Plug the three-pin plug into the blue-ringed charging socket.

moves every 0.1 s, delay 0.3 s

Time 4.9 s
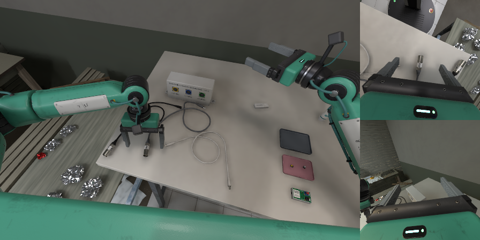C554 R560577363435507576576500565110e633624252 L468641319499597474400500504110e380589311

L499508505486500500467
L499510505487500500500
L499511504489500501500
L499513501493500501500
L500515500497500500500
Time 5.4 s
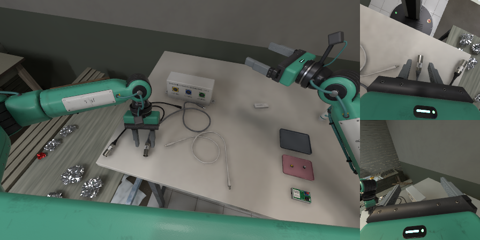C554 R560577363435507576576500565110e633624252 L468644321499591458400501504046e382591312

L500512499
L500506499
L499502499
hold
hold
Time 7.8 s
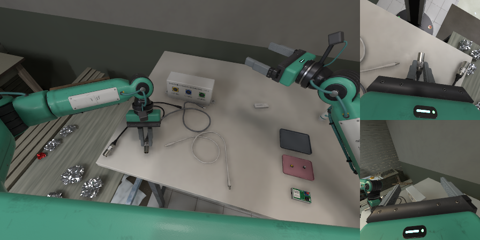C554 R560577363435507576576500565110e633624252 L469646323500588452400499497018e384593312

L507490506504481502500
L507490507504482501500
L507491507504482501500
L507492507503481501500
L507492506503481500500
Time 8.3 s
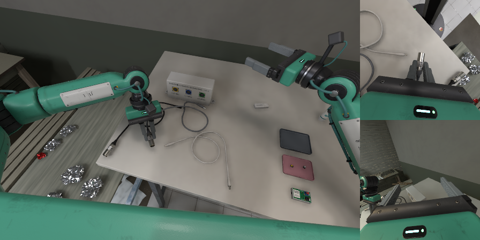C554 R560577363435507576576500565110e633624252 L473640326510592461406496466018e381591312

L507492506503481500500
L507493506502481500500
L508493507502481499500
L508494508502481499500
L507494508501481499500e498497500
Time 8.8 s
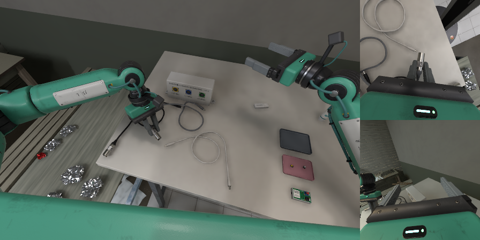C554 R560577363435507576576500565110e633624252 L477636330522594473425498434018e379589311

L507494507501481498500
L507494507501481497500
L507496507500481497500
L508496508500482497500
L508496508500482497500
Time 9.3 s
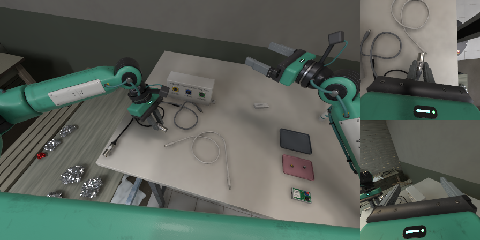C554 R560577363435507576576500565110e633624252 L481633335530594483450501414018e378588310

L508496508500481496500
L507497508499481496500
L507498508498482495500
L508498509499482495500
L508498509499482495500
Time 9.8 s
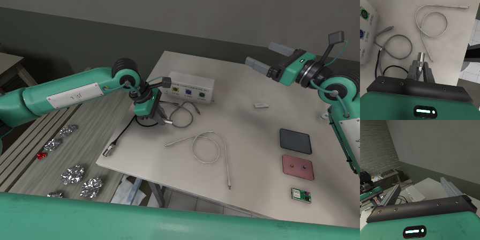C554 R560577363435507576576500565110e633624252 L485631340540591497485503401018e377590308

L508498508498482494500
L508499508497482493500
L507499509497482493500
L507500509497483493500
L508500509497483493500
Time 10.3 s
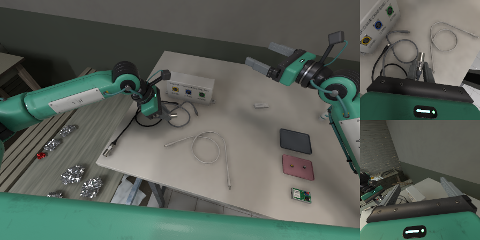C554 R560577363435507576576500565110e633624252 L489630345549587508519499402018e377593307

L508501509497483492500
L507501510497483492500
L507502510496483491500
L508502510496484491500
L508502509496484491500e504511496
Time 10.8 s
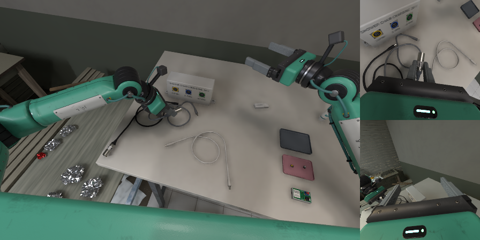C554 R560577363435507576576500565110e633624252 L494631350556581520547488413018e378598305

L508503509496484490500
L508503510496485490500
L507504510495485489500
L507504511495485489500
L508505510495485489500
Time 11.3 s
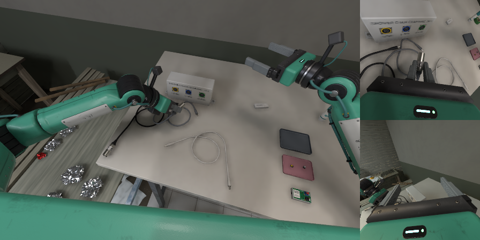C554 R560577363435507576576500565110e633624252 L498633356562573531567472431018e380605302

L508505510495486488500
L508505510495486488500
L507506511495487488500
L507506511495487488500
L506506510495488488500
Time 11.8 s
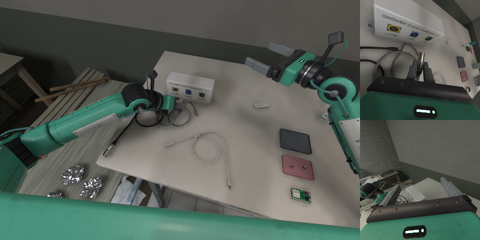C554 R560577363435507576576500565110e633624252 L502636361566564540575454452018e384615298

L506504507496490490500e511515493
L504503505497493493500e507510496
L502501503498496496500e506507497
L501500501499498498500
hold
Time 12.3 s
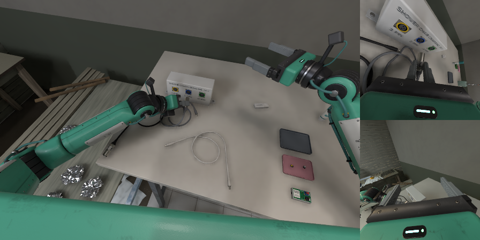C553 R560577363435507576576500565110e633624253 L506639367568553550571434475018e390625292

hold
hold
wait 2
L499499502499502500500
L499498506496503501500
L498498511493505502500
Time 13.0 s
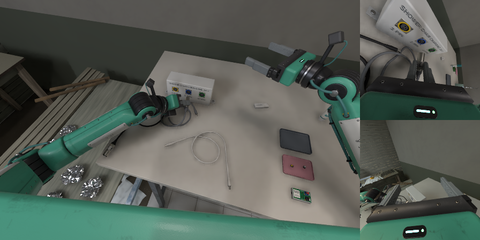C554 R560577363435507576576500565110e633624253 L506640368568552551570432477018e391627291

L498497514492507502500
L498497513493506502500
L499497508495504502500
L500497503497503501500
hold
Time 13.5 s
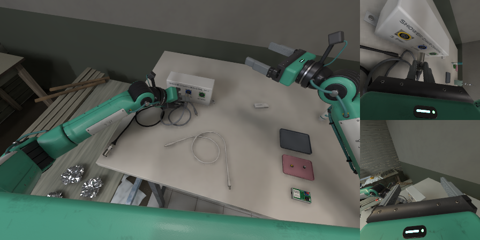C554 R560577363435507576576500565110e633624252 L506639373570559540569431478018e391621298

hold
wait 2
L499498501
L499498503499501501500
L500498504
L501499503
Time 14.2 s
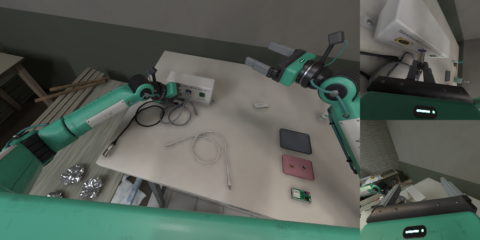C554 R560577363435507576576500565110e633624252 L506639375571561535570431479018e392618302

L501499502
L501500500
L501500500
L502501500
L501500501
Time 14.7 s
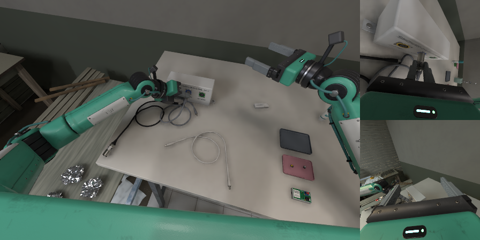C554 R560577363435507576576500565110e633624252 L506639376571562534570432479018e393617303

L500499501
L499498501
hold
hold
L500499503
